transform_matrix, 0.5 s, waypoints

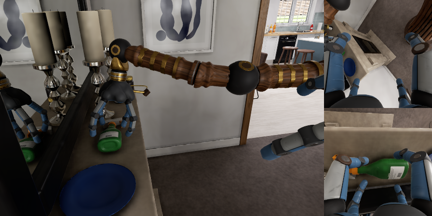R 963 -379 55, 20 13 -97, 68 70 23, 127, tips 0 -50 179, 73 0 179, 0 97 179, -65 0 179. L 585 125 247, 2 -59 -81, -100 5 -5, 195, tips 0 110 179, 110 0 179, 0 -110 179, -110 0 179. Camera 893 339 443, -15 -90 -42, -98 18 -3
right matrix: -0.708 0.678 0.196 0.963 0.705 0.697 0.135 -0.379 -0.045 0.234 -0.971 0.055; gripper: 0.127; thumb: 0.000 -0.050 0.179; index: 0.073 0.000 0.179; middle: 0.000 0.097 0.179; ring: -0.065 0.000 0.179
left matrix: -0.067 -0.998 0.015 0.585 -0.804 0.045 -0.593 0.125 0.591 -0.052 -0.805 0.247; gripper: 0.195; thumb: 0.000 0.110 0.179; index: 0.110 0.000 0.179; middle: 0.000 -0.110 0.179; ring: -0.110 0.000 0.179

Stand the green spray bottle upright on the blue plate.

right matrix: -0.705 0.679 0.205 0.970 0.707 0.693 0.138 -0.376 -0.049 0.242 -0.969 0.030; gripper: 0.128; thumb: 0.000 -0.049 0.178; index: 0.073 0.000 0.180; ring: -0.065 0.000 0.178
left matrix: -0.068 -0.998 0.015 0.585 -0.804 0.046 -0.592 0.125 0.590 -0.052 -0.806 0.247
